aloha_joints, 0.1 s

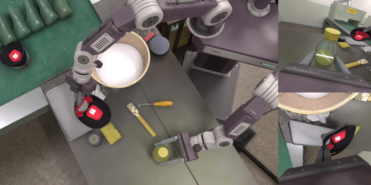R joints 52 58 70 33 32 119, 480 -601 129, 47 -13 -87, 28 96 1, 3. L joints -26 85 62 128 40 29, 586 -221 52, 45 -78 -43, -87 -50 0, 70. Torso joints 697. Camera 674 -281 1192, -27 -8 -96, -27 96 -1
[-0.461, 1.480, 1.077, 2.237, 0.691, 0.499, 0.63, 0.908, 1.013, 1.219, 0.580, 0.561, 2.079, 0.02, 0.697]

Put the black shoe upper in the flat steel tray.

[-0.461, 1.479, 1.079, 2.239, 0.693, 0.497, 0.54, 0.936, 1.077, 1.124, 0.383, 0.480, 2.489, 0.00, 0.697]
